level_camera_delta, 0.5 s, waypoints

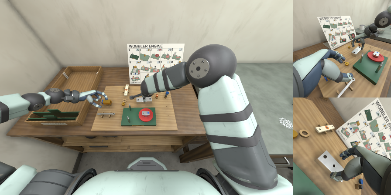R -17 528 405, -1 100 -1, -10 1 100, 54, tips 13 6 105, 20 73 105, 6 73 105, -8 34 55. L -245 454 310, 68 69 -25, -35 0 -94, 44, tips 13 -11 104, 20 -67 105, 6 -68 105, -8 -33 56. Base. Head 0 53. Camera 596, 0 80 60, 100 0 0

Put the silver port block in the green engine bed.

R500528500500500501489t500503500i500497500m500497500r500500500 L500500500501500500501t500500500i500499500m500500500r500500500 B500500500
